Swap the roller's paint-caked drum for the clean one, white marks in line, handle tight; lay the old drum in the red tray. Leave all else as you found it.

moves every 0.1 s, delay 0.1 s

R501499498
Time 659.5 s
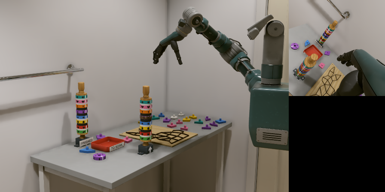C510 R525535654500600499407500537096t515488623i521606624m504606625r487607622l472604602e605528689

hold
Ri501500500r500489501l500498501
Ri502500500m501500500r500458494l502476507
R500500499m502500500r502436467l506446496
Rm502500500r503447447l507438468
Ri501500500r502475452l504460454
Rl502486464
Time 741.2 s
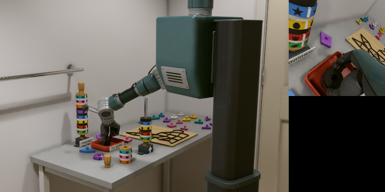C510 R452630660485599506525498597044t515516624i524576626m506575626r490540564l479539558e523544605

R500483498t501517497i499490498m500491497r500500497e504487510
R500474495500498500500r500500497l501500498e509480517
R501471491500495500500l500500498e515478521
R502480481500487500500m500492498r500500497l500500498e522482522
R502493469500478500500e525488519
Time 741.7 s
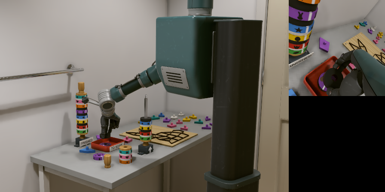C510 R453619656484599505516498599044t515516624i524575625m506574625r490540561l479540555e530534615

R503503460499471500500i499492499r500501497l500501498e526492517
R504508455499468500500e525494514
R504510454499468500500e521497510
R503509457500470500500r500501498l500501498e516498507
R502508467500477500500
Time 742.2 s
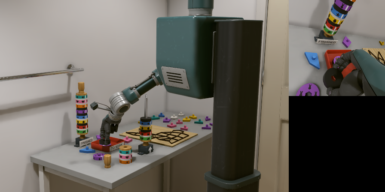C510 R455622634484599496462498592044t515517624i524576625m506575625r490541558l479541552e542531622

R501505479499485500500
R500502490499492500500r499501499l500501499
R500500496
hold
hold
hold
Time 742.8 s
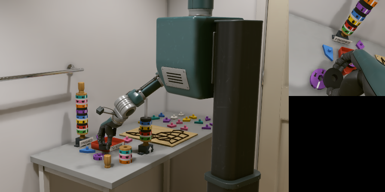C510 R455624629485599493449498586044t515517624i524576625m506575625r490542556l478542551e544531622

hold
hold
R499500499
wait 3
R495502495
R490506492
R487512490
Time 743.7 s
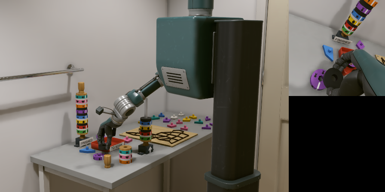C510 R454625628485599493449498586044t515517624i524576625m506575625r490542556l478542551e542532621

R488515491
R493513494e489509492
R498509497
hold
hold
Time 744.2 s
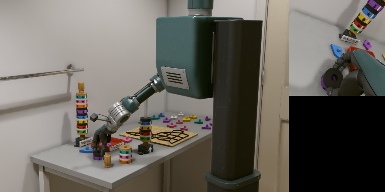C510 R450631625485599493449498586044t515517624i524576625m506575625r490542556l478542551e538536618

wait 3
R500500499t502513498i499493499m500494499r500501500
Rt501504500i500498500m500498500
R500499499t500499500i500501500m500501500r500499500
Rt499499500i500501500m500501500r500499500
Rt499499500i500502500m500502500
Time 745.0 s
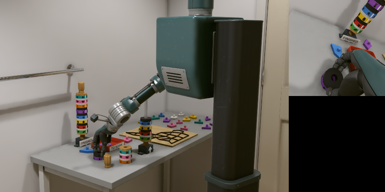C510 R450631625485599493449498586046t516515625i524577626m506576626r490542556l478542551e538536618

Rt500498500i500502500m500503500
R500501499499500502500t500495500i500506500m500507500r500500501l500499501
R501503499499500504500r500499504l501497503
R502504499498500505500t500497500l500499504
R501504499498501505500r500499507l501498504
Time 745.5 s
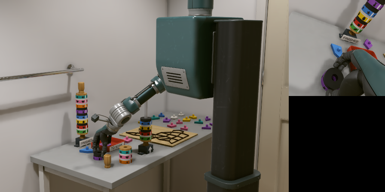C510 R450632625482598492449498586057t515510625i524583626m507582626r490541558l478540552e540538618

R501504499498501505500l501499506
R501505498498500505500r500500504l501499504
R501504499498500505500r500500502l500500503
R501504500498500505500r500500502
Rl500500501
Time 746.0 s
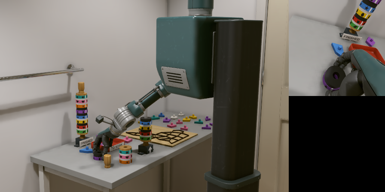C510 R450634625473595488450497586058t515510625i524583625m507583625r490540565l479539559e545542618

hold
hold
Rt500505500i500495500m500495500
R501501499
Ri500495500
Rt499504500i500495500m499495500
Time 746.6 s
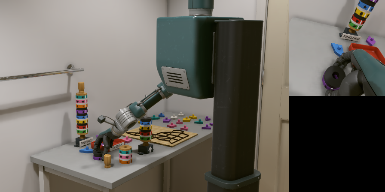C510 R450634625471595487450497586052t516513625i524579626m507580625r490540566l478539559e545543618

Rt499500500i500499500m499495500
hold
Rt500501500i500499500m500499500
Rt500508499i499495499m500498499r500500499l501500499
Rt501515498i499492499m500495499r500500497l501500497
Rt501518498i499492499m500493499
Ri499492499m500493499r500500497
Ri499490499m500491499r500500497l501500497
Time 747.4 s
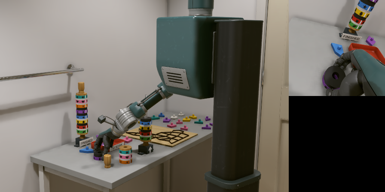C510 R450634625471595487450496586048t516515624i524577625m506577625r490540563l479539557e545543618

hold
Rr500500497
Rm499492498r500501497l500500498
R500500498500500500500
R500494498
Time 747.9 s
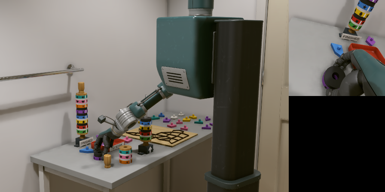C510 R450634625471595487450496586047t516514625i524576626m506576625r490541559l479539553e545543618

R501485499t501517497r500501498l500501499e501489505
R501473500e503480509
R502465500e506476511
R507459502500499500500r499501499l500501499e513471514
R513455505500498500500e519467515
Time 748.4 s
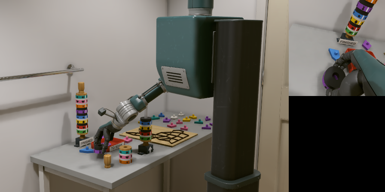C510 R452620626471595487449496586047t515514624i524576626m506576625r490542557l479540552e549532624

R518452507500497500500e526462515
R521450508500496499500
R522450508500496499500
R521450508500496500500e531460507
R521450509500496500500
